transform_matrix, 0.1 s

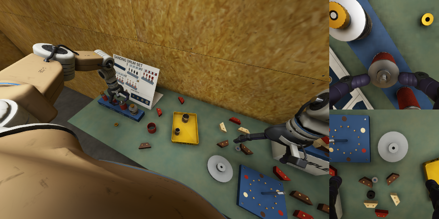R 356 -201 262, 0 0 -100, 0 100 0, 126, tips 0 -74 146, 0 74 147. L 393 537 92, -2 -6 -100, -87 49 -1, 38, tips 0 27 130, 0 -27 131. Base. Head 28 51. Camera 84 37 660, 55 29 -78, 47 -88 0
right matrix: -1.000 0.000 -0.002 0.356 0.000 1.000 0.000 -0.201 0.002 0.000 -1.000 0.262; gripper: 0.126; thumb: 0.000 -0.074 0.146; index: 0.000 0.074 0.147
left matrix: -0.490 -0.872 -0.019 0.393 -0.870 0.490 -0.059 0.537 0.061 -0.013 -0.998 0.092; gripper: 0.038; thumb: 0.000 0.027 0.130; index: 0.000 -0.027 0.131
base: 0.000 0.000 0.000
head: 0.488 0.898

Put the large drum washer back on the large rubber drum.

right matrix: -1.000 0.000 -0.002 0.356 0.000 1.000 0.001 -0.200 0.002 0.001 -1.000 0.262
left matrix: -0.490 -0.872 -0.019 0.393 -0.870 0.490 -0.059 0.538 0.060 -0.012 -0.998 0.091; gripper: 0.023; thumb: 0.000 0.025 0.129; index: 0.000 -0.022 0.129
